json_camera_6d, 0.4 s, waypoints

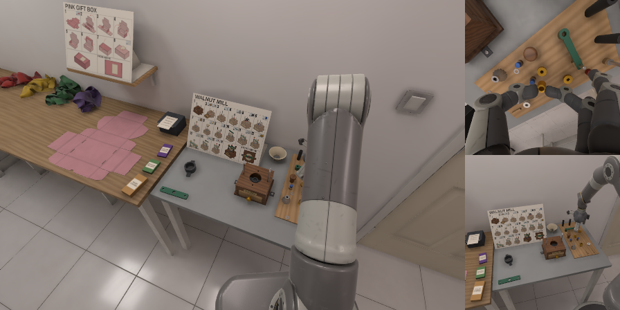R 344 90 996, 0 67 74, 86 -38 34, 10, tips 0 -19 158, 30 95 176, 0 14 160, -30 102 174. Base. Camera 900, 0 -67 -74
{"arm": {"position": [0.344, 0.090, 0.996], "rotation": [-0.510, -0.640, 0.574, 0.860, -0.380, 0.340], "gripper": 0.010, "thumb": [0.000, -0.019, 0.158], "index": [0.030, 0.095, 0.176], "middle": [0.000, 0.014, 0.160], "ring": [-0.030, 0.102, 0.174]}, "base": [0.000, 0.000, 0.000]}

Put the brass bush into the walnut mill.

{"arm": {"position": [0.265, 0.038, 0.966], "rotation": [-0.510, -0.638, 0.577, 0.860, -0.377, 0.343], "gripper": 0.000, "thumb": [0.000, -0.016, 0.156], "index": [0.030, 0.095, 0.176], "middle": [0.000, 0.009, 0.157], "ring": [-0.030, 0.096, 0.175]}, "base": [0.000, 0.000, 0.000]}
